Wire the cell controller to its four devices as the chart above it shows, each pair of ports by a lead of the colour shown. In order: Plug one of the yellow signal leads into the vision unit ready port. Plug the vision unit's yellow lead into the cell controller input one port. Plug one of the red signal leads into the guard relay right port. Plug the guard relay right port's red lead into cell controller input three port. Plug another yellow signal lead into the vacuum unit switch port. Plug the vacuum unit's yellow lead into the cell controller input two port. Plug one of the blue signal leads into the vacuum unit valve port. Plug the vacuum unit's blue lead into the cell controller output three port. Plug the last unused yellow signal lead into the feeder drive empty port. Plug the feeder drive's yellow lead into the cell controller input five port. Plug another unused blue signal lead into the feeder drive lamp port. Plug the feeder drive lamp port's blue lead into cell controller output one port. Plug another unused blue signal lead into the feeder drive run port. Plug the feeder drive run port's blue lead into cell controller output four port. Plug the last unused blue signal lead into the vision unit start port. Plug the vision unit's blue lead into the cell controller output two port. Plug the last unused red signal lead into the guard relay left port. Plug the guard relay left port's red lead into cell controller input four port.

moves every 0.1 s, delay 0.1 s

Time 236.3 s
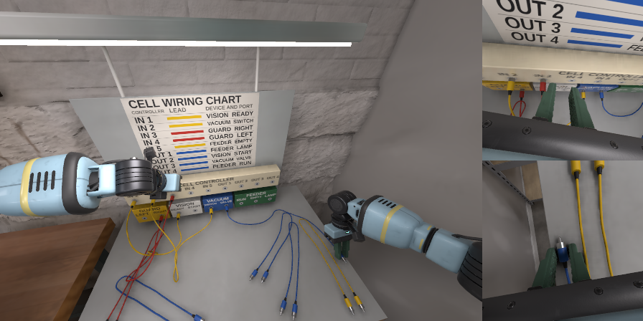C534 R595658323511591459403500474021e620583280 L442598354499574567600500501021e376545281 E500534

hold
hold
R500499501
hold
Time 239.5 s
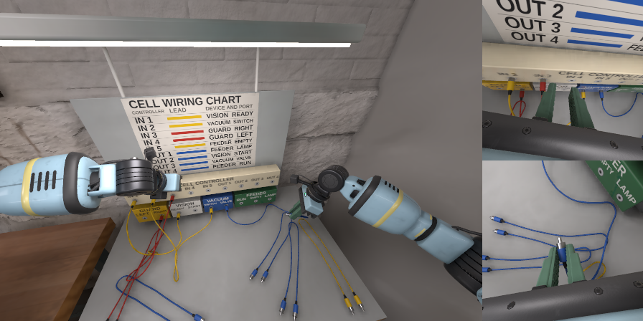C534 R547628347463592511529500596013e617583283 L442598355499574567600500501021e376545281 E500534

R483491510499531500500
R481491511499531500500
R480490512499531499500
R478489512499531499500
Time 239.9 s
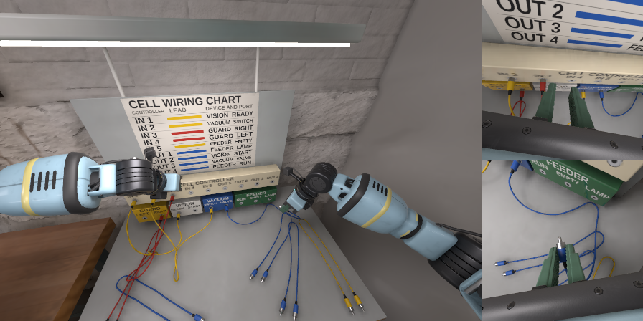C534 R539624352473593526569500572013e611585287 L442598355499574567600500501021e376545281 E500534

R475487513499531500500
R472487515499531500500
R466487522499529500500
R464490527500526500500
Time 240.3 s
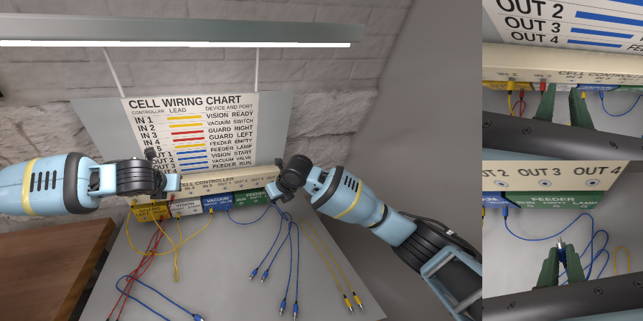C534 R527618359487593534594501535013e595585297 L442598355499574567600500501021e376545281 E500534

R474499526500517500500
R487508522500508500500
R496508513
R500503505
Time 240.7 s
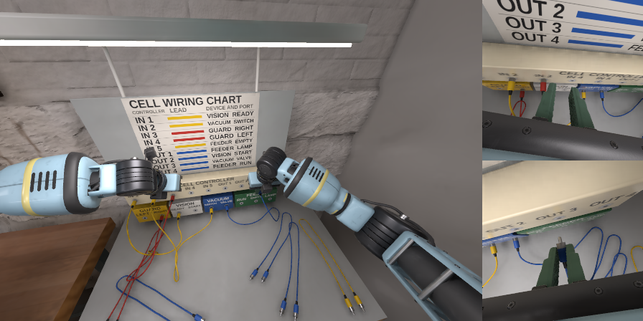C534 R519619368493593536598500519013e582584302 L442599355499574567600500501021e376545281 E500534

hold
hold
R501501508
R502501516e494492505
